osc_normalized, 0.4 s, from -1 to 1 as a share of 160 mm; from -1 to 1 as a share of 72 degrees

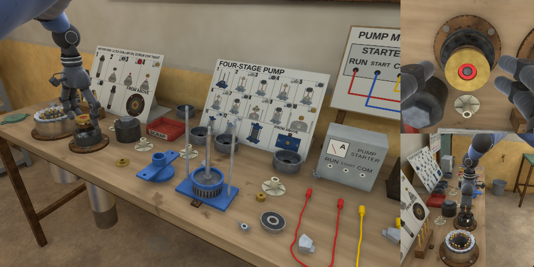R 677 178 112, -1 0 -100, -27 96 0, 80, tips 0 -54 177, 15 49 178, -15 49 178. Camera 407 -684 486, 62 63 -48, 72 -69 2

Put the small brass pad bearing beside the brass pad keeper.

[0.000, 0.000, 0.000, 0.000, 0.000, 0.000, 0.36, 0.000, 0.088, 0.000, 0.000, -0.090, 0.000, 0.000, -0.085, 0.000]
